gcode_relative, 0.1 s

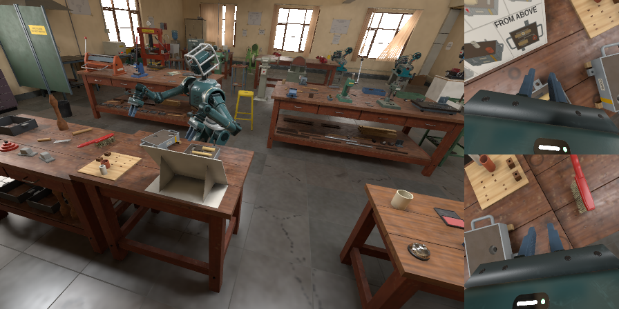R 624 -10 193, 52 24 -82, 42 -91 0, 24. L 412 533 196, 57 2 -82, 3 -100 -1, 27. Base. Camera 859 1615 788, -50 -69 -52, -83 56 6

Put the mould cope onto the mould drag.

T1 G91 G1 X-8.6 Y4.1 Z-2.4 A-1.0 B-0.6 C2.5 S34.5
T2 G91 G1 X7.1 Y-8.6 Z-2.9 A0.0 B0.0 C-2.0 S34.1
